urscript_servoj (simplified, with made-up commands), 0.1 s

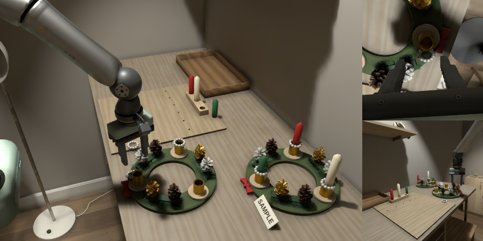R joints -9 21 -26 114 12 47 49, 477 -96 992, 0 0 -100, -95 -31 0, 53. Torso joints 539. Camera 387 -768 1572, 26 78 -57, 94 -33 -1
servoj([-0.1622, 0.3622, -0.4473, 1.9977, 0.2097, 0.8240, 0.8542])
rq_move(132)
set_torso([0.539])

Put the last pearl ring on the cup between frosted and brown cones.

servoj([-0.2570, 0.3460, -0.4343, 1.9948, 0.1910, 0.8395, 0.9734])
